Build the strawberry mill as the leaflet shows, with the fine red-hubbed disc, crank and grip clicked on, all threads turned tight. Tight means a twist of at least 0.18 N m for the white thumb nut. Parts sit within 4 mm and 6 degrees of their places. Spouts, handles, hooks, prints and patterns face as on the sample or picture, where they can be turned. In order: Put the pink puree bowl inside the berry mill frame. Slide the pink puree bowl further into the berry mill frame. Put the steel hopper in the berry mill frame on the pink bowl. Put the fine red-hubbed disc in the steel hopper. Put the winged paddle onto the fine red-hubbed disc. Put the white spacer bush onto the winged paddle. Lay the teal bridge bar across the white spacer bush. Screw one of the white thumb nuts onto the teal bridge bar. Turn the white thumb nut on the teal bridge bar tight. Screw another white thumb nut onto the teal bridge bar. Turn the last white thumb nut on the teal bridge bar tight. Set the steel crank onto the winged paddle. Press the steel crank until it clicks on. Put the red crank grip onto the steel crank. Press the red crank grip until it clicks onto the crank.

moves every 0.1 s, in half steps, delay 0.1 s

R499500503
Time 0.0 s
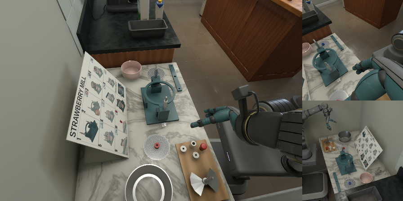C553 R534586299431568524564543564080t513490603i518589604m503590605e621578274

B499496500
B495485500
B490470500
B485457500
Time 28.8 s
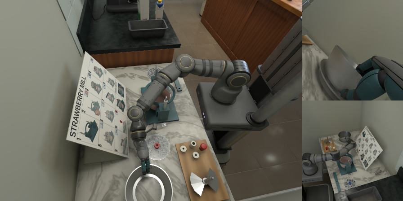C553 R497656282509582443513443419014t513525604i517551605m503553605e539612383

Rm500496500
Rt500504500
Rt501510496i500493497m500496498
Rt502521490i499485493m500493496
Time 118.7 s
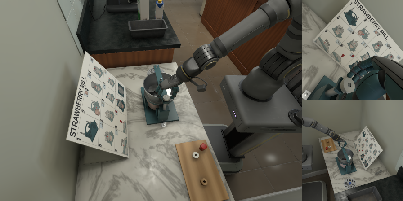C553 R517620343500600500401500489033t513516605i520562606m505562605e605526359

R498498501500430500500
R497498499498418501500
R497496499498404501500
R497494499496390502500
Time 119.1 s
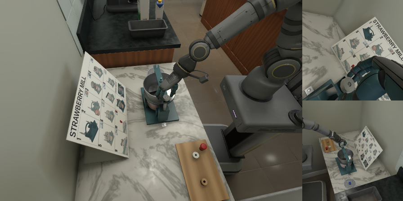C553 R517620343501600501411501454033t513516605i520562606m505562605e603527366

R497496499496378500500e438540564
R498498501497372499500
R498500501498368501500
R501500502500368500500
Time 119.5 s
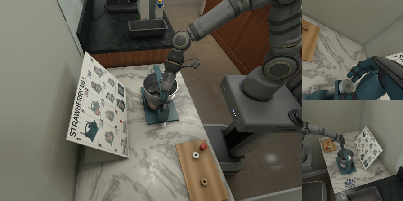C553 R517619343500600500461500408033t513516605i520562606m505562605e593533377

R502500504500370500500t500504500i500497500m500498501
R502502504500384500500t500507500i500494500m500495501
R503502505499402498500i500494500m500495500
R502500504501436497500t500506500i500494500m500494500
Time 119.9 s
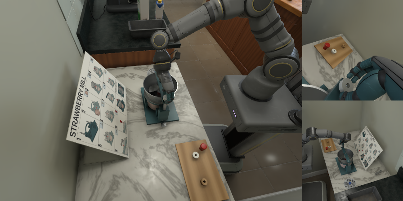C553 R517619343499600500532500405026t513520605i520558606m505559606e580544381

R501500502502464499500t500500499i500498499m500494499
Rt500503499i500496499m500498499
R501500502500498500500t500513496i499493498m500495497
R501498502500522500500t501519494i499490497m500493496
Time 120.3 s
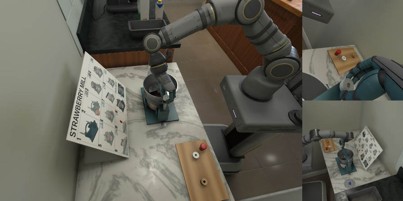C553 R517619343500600500552500414022t513521605i520556605m505556605e574550379

R500498500500548500500
R500498500500582500500
R500498500500608500500t501517495m499492498
R498498501500624500500t501518495
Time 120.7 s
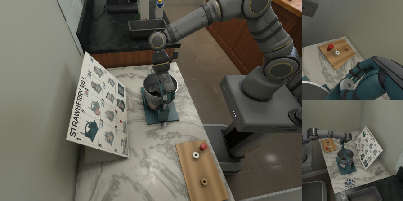C553 R517619343500600500524500403019t513523604i521555605m506556605e578546380

R498498501500630500500
R498498501498632501500t502521492i498490497m500491496
R496498502498630501500t502524491i498489497m500490496
R497498504500626500500t502525491
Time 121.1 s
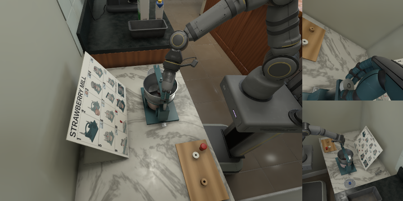C553 R517619343500600500452500412019t513523604i520554605m505555605e592534378

R497500504502618499500
R497500504501606502500t502524491
R497498504501588502500
R497498504499574503500
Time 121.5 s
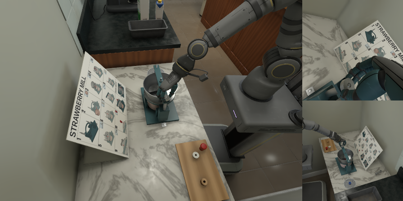C553 R517620343501600501408501461019t513524604i521554605m505556605e602527367

R497498504498566501500
R497498504498566501500e514500444
R497498504500570500500
R496498504501576502500
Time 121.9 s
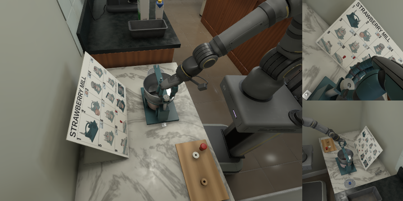C553 R517620343501600499400501503019t513524604i521555605m505556605e606526355

R496498504501584502500
R496498506501598502500
R496498506501614502500
R497498508503626501500
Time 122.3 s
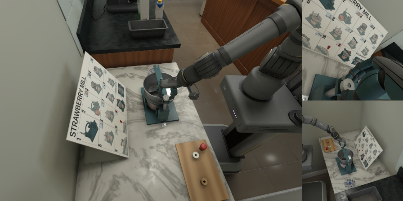C553 R517620343501600499415501553019t511523604i521554605m506556605e605529343

R499498507503630501500
R501498506500618500500t508524491m499489495
R503498505500598500500
R502498504500564500500t513524491
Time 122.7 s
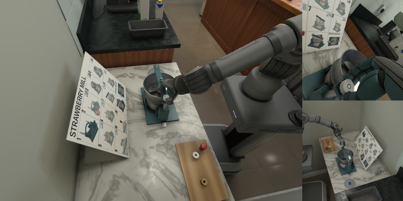C553 R517619343500600500461500592017t506523604i521553605m505554604e599535334

hold
R499498503
Rt515524491i497490496m500492497
R499498503497502499500
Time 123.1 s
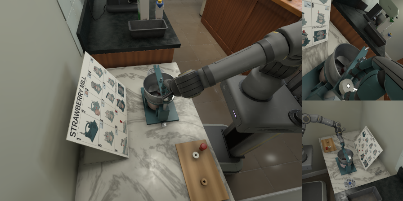C553 R517619343500600501480499598016t505524603i521552605m505554604e596540330

Rt517524491
R497498504497524499500
R498498505497566499500
R499498503497580499500t518525490i497489496
R499498503497562499500
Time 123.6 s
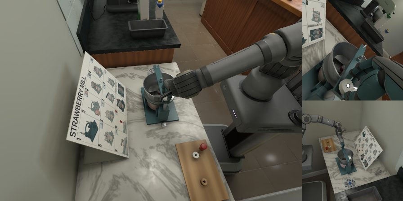C553 R517619343500600501499499600017t506524604i521553605m506554604e591544328

hold
hold
hold
hold
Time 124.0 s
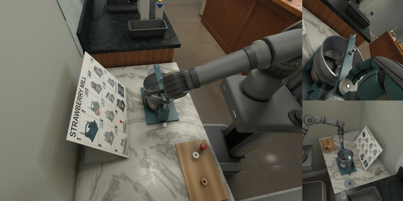C553 R517619343500600501518499598017t505524603i520553605m506554604e589546328

Rt510513497i498494498m499495498
Rt501500500i500499500m500499500
Rt501499500i500501500m500501500
Rt502498500i500502500m500502500
Rt502499500i500503500m500503500
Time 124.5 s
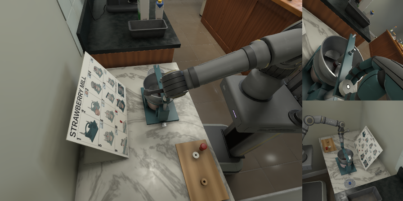C553 R517619344500600501519500598019t503522603i521553605m506555605e588546328

Rt502498500i500503500m500503500
Rt505492500i500509500m500508500
Rt508490501
Rt507493501
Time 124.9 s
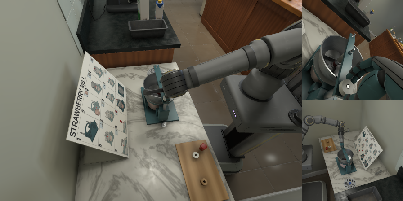C553 R517619343500600500519500598027t505519603i521558605m506559605e588546328

Rt504498500
R499500503t502501500
R499500503500502500500
hold
hold
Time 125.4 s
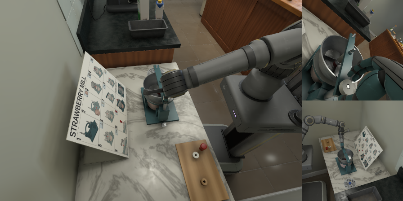C553 R517619344500600500520500598038t513513604i521564605m506564605e588547328

R500494500500498500500t500501500
R502486499
R510474488500496500500i499501500m500501500
R522464471500494500500
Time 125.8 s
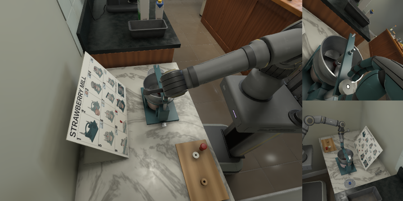C553 R517618343500600500519500598038t513514604i521564605m506564605e589546328

R538466450500490500500
R550480430500484500500
R559506417500482500500
R563534411500480500500
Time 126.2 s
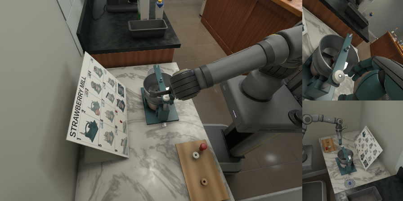C553 R522614336500600500514500599038t513514604i520565605m506565605e594542328

R565560410500480500500
R562576413499482498500
R558588420499482498500
R556594423499484498500
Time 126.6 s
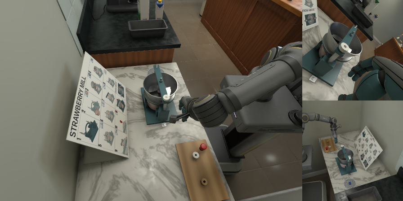C553 R533622321500600500503500600038t513514604i520565605m506565605e601542323

R555598426500484500500
R552600429498484501500
R551600432498484501500
R548598436497484499500
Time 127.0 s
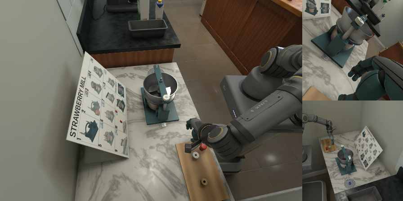C553 R542638308500600501493499600038t513514604i520565605m506565605e603548316

R539584445500488500500
R529564459500490500500
R519542475
hold
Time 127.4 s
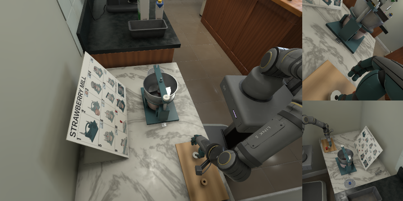C553 R549653298500600501485499599038t513514604i520565605m506565605e605556309

hold
R500500500
hold
hold
R498504501
